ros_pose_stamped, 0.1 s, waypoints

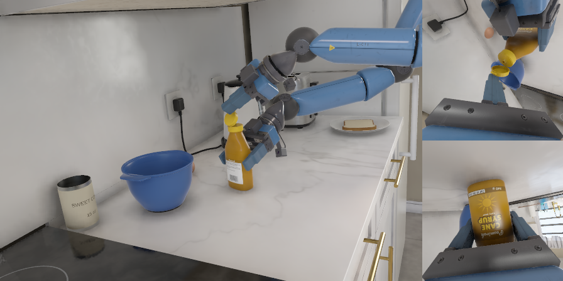R 727 -224 75, 82 38 -42, -42 91 0, 75. L 734 -218 215, 67 -46 -59, 9 83 -55, 0. Camera 1008 679 408, -23 -93 -28, -96 27 -11
right_pose: {position: {x: 0.7274, y: -0.2240, z: 0.0754}, orientation: {x: -0.183, y: 0.823, z: 0.116, w: 0.525}}
right_gripper: {position: 0.0750}
left_pose: {position: {x: 0.7342, y: -0.2178, z: 0.2151}, orientation: {x: -0.062, y: 0.888, z: -0.285, w: 0.355}}
left_gripper: {position: 0.0000}

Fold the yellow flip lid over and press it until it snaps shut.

right_pose: {position: {x: 0.7271, y: -0.2244, z: 0.0755}, orientation: {x: -0.184, y: 0.823, z: 0.118, w: 0.524}}
right_gripper: {position: 0.0691}
left_pose: {position: {x: 0.7171, y: -0.2233, z: 0.2101}, orientation: {x: -0.069, y: 0.889, z: -0.286, w: 0.351}}
